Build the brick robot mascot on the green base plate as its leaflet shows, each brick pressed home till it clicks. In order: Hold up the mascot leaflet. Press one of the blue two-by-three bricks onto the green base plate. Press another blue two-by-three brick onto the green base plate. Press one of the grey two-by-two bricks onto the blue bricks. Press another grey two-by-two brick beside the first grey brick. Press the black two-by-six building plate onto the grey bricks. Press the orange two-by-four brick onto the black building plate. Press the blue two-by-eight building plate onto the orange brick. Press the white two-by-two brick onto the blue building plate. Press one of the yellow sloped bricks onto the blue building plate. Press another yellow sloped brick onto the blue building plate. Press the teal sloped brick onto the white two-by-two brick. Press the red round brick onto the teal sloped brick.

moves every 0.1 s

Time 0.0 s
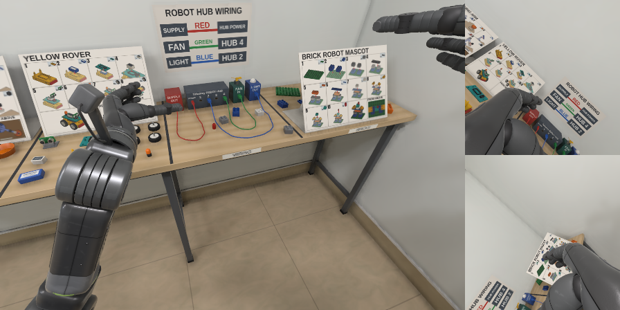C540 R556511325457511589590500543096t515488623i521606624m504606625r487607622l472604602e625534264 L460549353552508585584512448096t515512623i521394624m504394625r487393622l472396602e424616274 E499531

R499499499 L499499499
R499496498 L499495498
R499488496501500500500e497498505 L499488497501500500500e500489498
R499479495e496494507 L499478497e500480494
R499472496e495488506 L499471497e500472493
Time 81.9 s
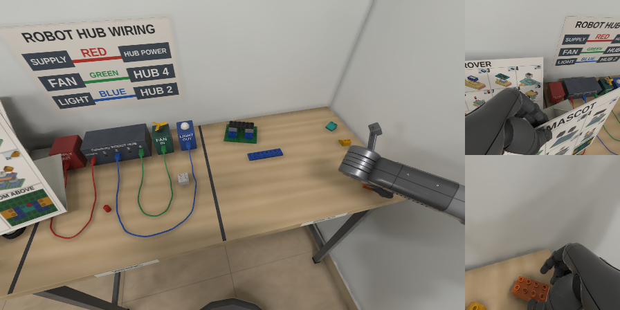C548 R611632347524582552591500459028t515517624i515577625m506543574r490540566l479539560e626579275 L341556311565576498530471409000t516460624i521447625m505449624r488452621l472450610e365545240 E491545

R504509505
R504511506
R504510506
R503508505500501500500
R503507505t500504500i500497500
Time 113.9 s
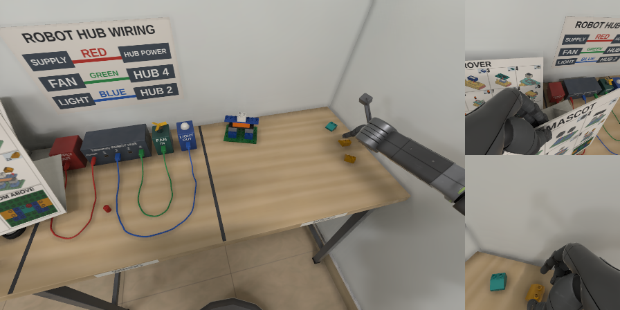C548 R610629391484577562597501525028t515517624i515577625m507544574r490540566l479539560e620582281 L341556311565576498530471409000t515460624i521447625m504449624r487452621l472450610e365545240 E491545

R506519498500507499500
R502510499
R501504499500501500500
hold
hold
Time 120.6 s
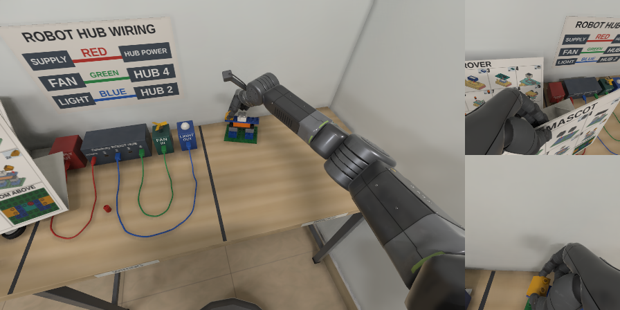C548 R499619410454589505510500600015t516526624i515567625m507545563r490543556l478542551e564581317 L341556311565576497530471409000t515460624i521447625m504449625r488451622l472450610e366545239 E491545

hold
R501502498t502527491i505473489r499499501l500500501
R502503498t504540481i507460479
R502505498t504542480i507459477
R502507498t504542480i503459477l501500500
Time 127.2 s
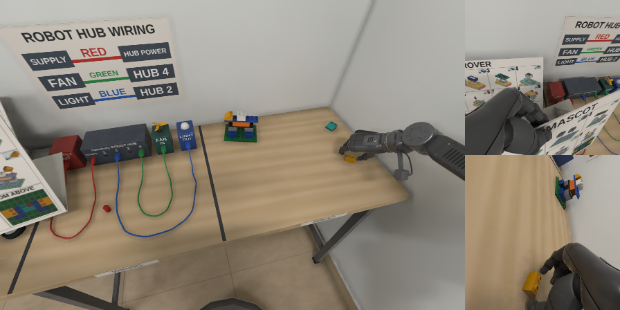C548 R606638376518590540409500542027t515518625i515575626m506544574r490540566l478539559e627575275 L341556311565576498530471409000t516460624i521447625m505449624r488451621l472450610e365545240 E491545

R502504502t500512500i500488500
Rt500512500i500487500
Rt500511500i501488500
Rt501504498i501493498m500500499
Rt501511496i502487495m500500497r500500497l501501498
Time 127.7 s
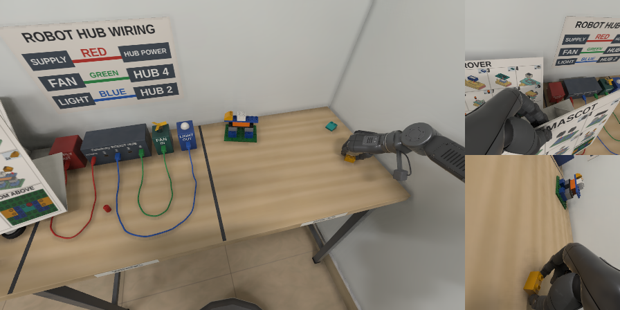C548 R607639376518590540409500541016t515525626i515567627m506544574r490540566l478539559e626576275 L341556311565576498530471409000t516460624i521447625m505449624r488451621l472450610e365545240 E491545

Rt502517494i503482493 Lt504462478m499509496r500504498
R501500500500499500500i502484495m500500497r500500497l501500497
R500498499500500500500t501520495i502484495m500500497r500500497l501500498
R500487499500503500500t501519495i502483495m500500497l500500498
R500476500500508500500i503483495m500500497r500500497l500500498
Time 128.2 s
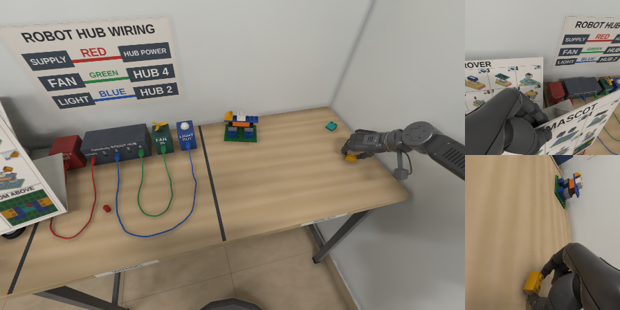C548 R607636376519590539410500544015t515525624i515566625m506544569r490540561l479540556e627575275 L341556311565576497530471409000t515460624i521447625m503449625r487451621l472450610e365545240 E491545

R498466501500513500500
R495462500500517500500m500500497r500501497l500501498
R492459501500520500500
R488461502500521500500m500500497r500501497l500501498
R483464504500521500500e499491506
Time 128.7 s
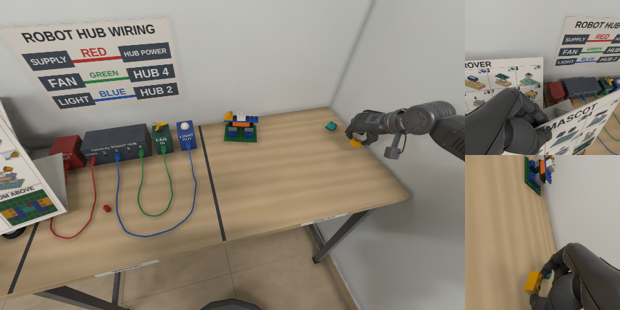C548 R604620377529590533425500566015t515525624i515566625m506544565r490541558l478541553e630567273 L341556311565576498530471409000t515460624i521447625m503449625r487451621l472450610e365545240 E491545

R478468505500521500500t502519495m500501498r500501498l500501498
R471475506500521500500
R466483506500521500500
R462490507500521500500m500501499r499502499
R461496508500521500500
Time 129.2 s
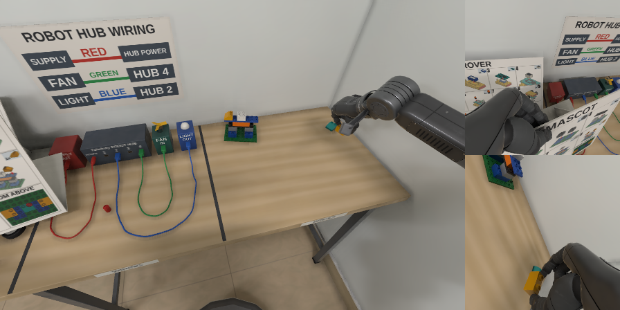C548 R587608379540590519456501590016t515525624i515566625m506545563r490543556l478542551e624569283 L341556311565576498530471409000t515460624i521447625m503449625r487451621l472450610e365545240 E491545

R460499508501521500500
R460500508501521500500
R461499508500521500500
R461499507500521500500
R461498507500520500500e456505534
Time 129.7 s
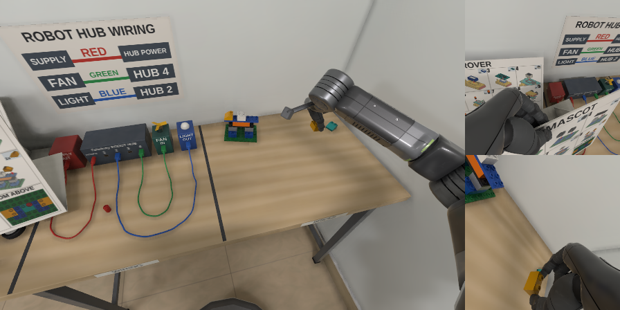C548 R570608383543590505488500599016t515525624i515566625m506546563r490543556l478542551e607576300 L341556311565576497530471409000t515460624i521447625m503449625r487451621l472450610e366545239 E491545

R461499507500520500500e453502532
R463499507500520500500
R464500506500519500500
R470499505500516499500
R479499504500512499500
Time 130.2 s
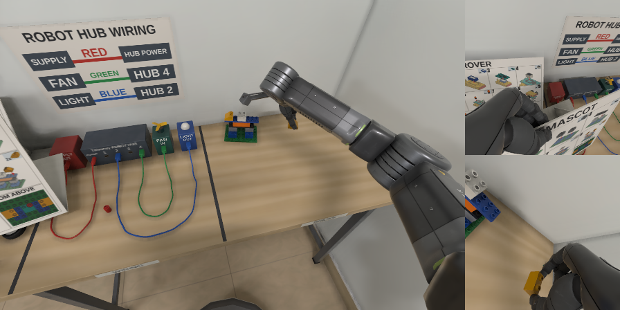C548 R550609386543590490523500597016t515525624i515566625m506546563r490543556l478542551e584578314 L341556311565576497530471409000t515460624i521447625m503449625r487451621l472450610e366545239 E491545

R489499502
R497499500501502500500
hold
hold
hold
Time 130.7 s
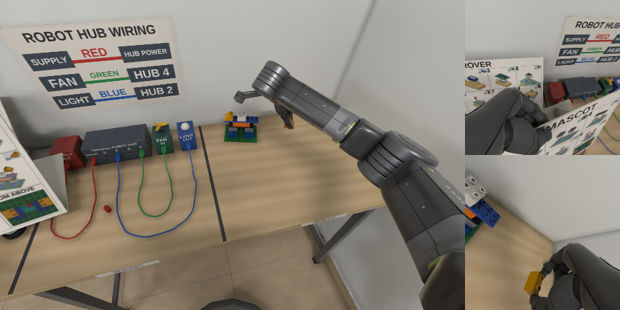C548 R548609386543590489526500596016t515525624i515566625m506546563r490543556l478542551e579577315 L341556311565576498530471409000t515460624i521447625m503449625r487451621l472450610e366545239 E491545

Rt503518495
B500499501
B502494511
B505485528
Lt503462478m502509495 B508476543
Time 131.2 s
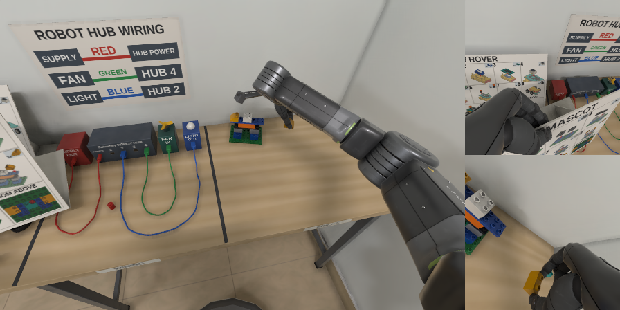C548 R549608386543590489526499597016t516525624i515566625m506546563r490543556l478542551e581577314 L342557311566575497530471409000t515460624i521448625m503449625r487451621l472450610e366545241 E491545

B509473547
B508478538
B504488522
R496497498500500500500
hold
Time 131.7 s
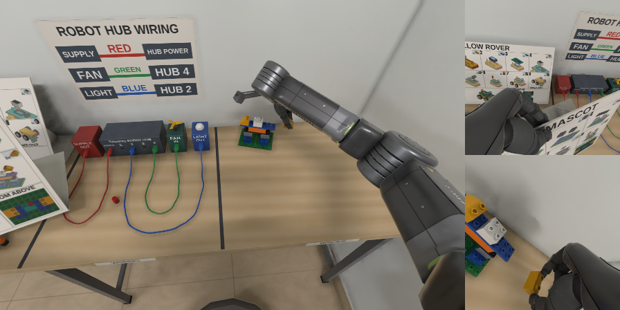C548 R548609386542590488526500596016t516525624i515566625m506546563r490543556l478542551e578577315 L341556311565576497530471409000t515460624i521448625m504449624r487451621l472450610e365545239 E491545

L497500496500499500500
L502497499
hold
hold
hold
